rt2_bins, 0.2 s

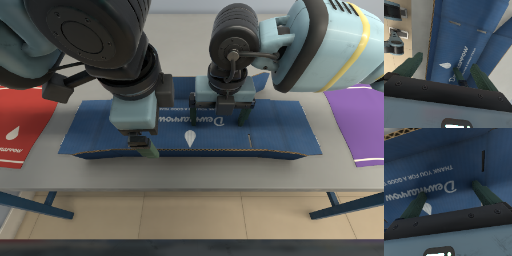R 487 -63 15, 1 0 -100, -1 -100 0, 105. L 420 70 101, 18 -1 -98, 98 2 18, 109. Base. Head 0 56. Camera 228 0 365, 56 0 -83, 0 -100 0

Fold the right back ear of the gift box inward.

0 128 128 128 128 128 128 11 125 137 141 128 129 128 27 128 128 128 128 128
